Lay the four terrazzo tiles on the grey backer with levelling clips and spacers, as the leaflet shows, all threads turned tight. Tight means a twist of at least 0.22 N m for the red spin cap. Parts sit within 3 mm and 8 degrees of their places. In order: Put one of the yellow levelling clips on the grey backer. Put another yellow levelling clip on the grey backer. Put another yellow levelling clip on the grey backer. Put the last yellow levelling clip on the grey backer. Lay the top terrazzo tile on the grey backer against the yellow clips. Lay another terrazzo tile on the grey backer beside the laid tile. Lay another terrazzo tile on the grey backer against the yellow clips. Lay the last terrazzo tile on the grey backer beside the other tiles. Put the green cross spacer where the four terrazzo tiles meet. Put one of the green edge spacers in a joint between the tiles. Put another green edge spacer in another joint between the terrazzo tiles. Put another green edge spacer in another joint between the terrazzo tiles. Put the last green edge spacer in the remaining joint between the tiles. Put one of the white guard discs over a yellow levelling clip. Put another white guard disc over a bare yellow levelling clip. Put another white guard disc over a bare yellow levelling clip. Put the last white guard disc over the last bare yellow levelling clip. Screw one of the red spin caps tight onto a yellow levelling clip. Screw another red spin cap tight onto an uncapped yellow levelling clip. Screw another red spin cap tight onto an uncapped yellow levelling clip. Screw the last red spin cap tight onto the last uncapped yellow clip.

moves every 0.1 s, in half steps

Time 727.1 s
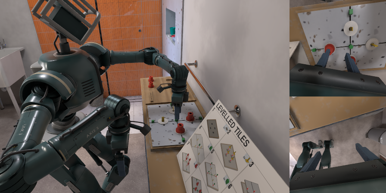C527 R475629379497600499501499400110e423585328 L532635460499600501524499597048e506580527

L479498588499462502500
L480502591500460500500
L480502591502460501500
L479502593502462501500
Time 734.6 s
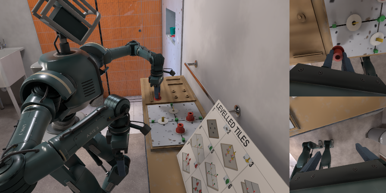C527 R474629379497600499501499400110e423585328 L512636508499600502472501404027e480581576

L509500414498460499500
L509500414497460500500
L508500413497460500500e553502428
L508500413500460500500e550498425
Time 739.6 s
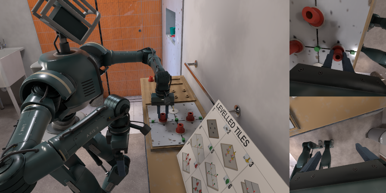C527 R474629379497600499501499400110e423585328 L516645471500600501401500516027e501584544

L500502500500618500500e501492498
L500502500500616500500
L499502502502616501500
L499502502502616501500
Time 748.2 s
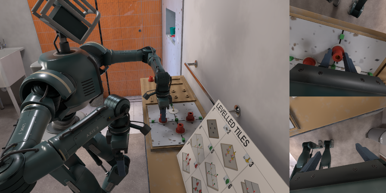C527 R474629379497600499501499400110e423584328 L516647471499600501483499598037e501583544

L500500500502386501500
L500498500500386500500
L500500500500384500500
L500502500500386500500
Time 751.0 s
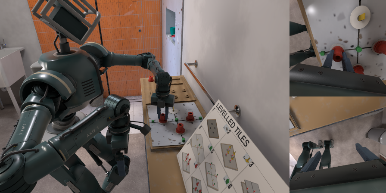C527 R475629379497600499501499400110e423585328 L516647471499600501592501461026e500591544

L500502500500614500500
L499502502500616500500
L499502502500616500500
L499500502502616501500e503486500
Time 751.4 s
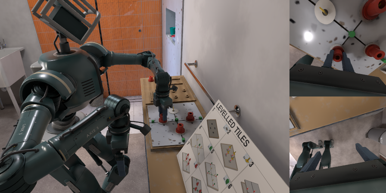C527 R474629379497600499501499400110e423585328 L516647471500600501534501406026e500589544

L499500502502616501500
L500502500502616501500
L499502502502616501500
L499500502500614500500e502486501
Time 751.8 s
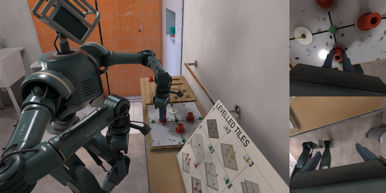C527 R474629379497600499501499400110e423585328 L516647471499600501453501412026e501587544

L499500502500616500500
L499502502502616501500
L499502502503616500500
L500502503500616500500e502488497
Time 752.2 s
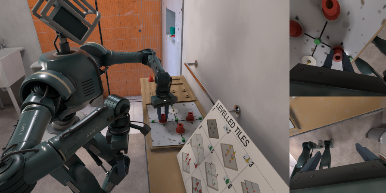C527 R474629379497600499501499400110e423585328 L516647471499600501403500475026e501586544

L500500503500616500500
L500500503500616500500
L502502501501616498500
L502502501501616498500
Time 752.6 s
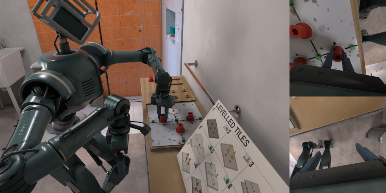C527 R474629379497600499501499400110e423585328 L516647471499600501417499555026e501584544

L502500501501616498500e502488497
L502500501500616500500
L500500500500616500500
L500502500500614500500
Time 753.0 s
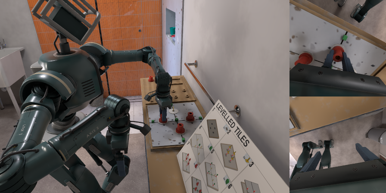C527 R474629379497600499501499400110e423585328 L516647471499600501485499599026e502583544

L500502500501614498500e501492498
L500500500500616500500
L500500500500618500500
L502502501500616500500
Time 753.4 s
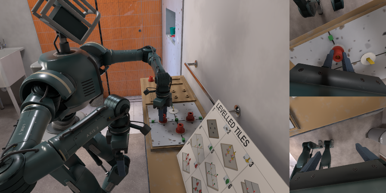C527 R475629379497600499501499400110e423585328 L516647471499600502563499578026e502582543

L500500500498608499511e500494500
L500500500500568500500
L500500500500516500500
L500502500500456500500
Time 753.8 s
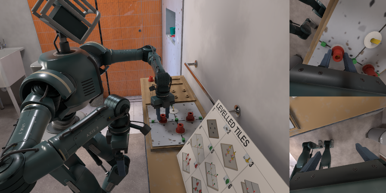C527 R474629379497600499501499400110e423584328 L516647471499600502592500539037e502581543

L500500500500412500500
L500500500500390500500e500502500
L500500500500386500500
L500500500500386500500
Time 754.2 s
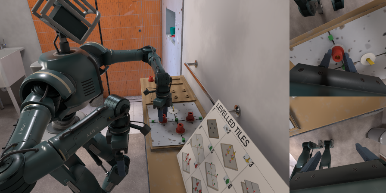C527 R474629379497600499501499400110e423584328 L516647471499600501553499585037e502582543

L500500500500384500500e500502500
L500500500500386500500
L500500500500384500500
L500500500500386500500
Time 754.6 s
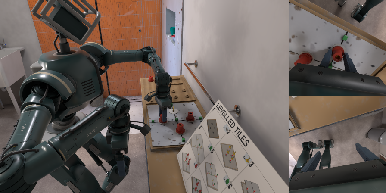C527 R474629379497600499501499400110e423585328 L516647471499600501464499593037e501583544

L500500500500384500500
L500500500500384500500e500500500
L500500500502386501500
L500500500502386501500
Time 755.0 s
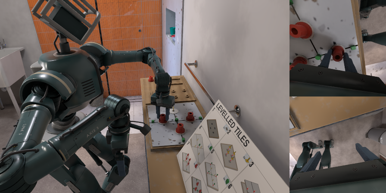C527 R474629379497600499501499400110e423585328 L516647471499600501407499536037e501584544

L500500500500386500500
L500500500500386500500
L500500500500384500500
L500500500500386500500e499504502
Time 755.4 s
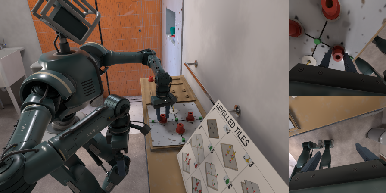C527 R474629379497600499501499400110e423585328 L516647471499600501410500456037e501586544

L500500500500386500500
L500500500500386500500
L500502500500394500480
L500500500500428500500
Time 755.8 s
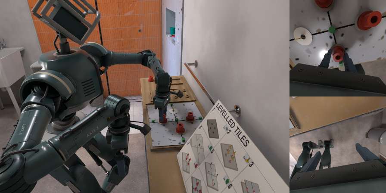C527 R475629379497600499501499400110e423585328 L516647471499600501469501405033e501588544

L500500500500470500500
L500500500500492500500
hold
hold
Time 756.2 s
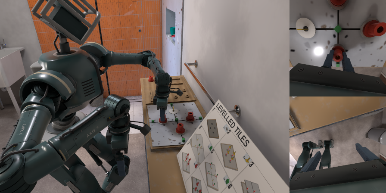C527 R474629379497600499501499400110e423585328 L516647471499600501483501401026e501589544

L500500500500544500500e502488501
L500500500500586500500
L500500500500604500500
L500500500500606500500
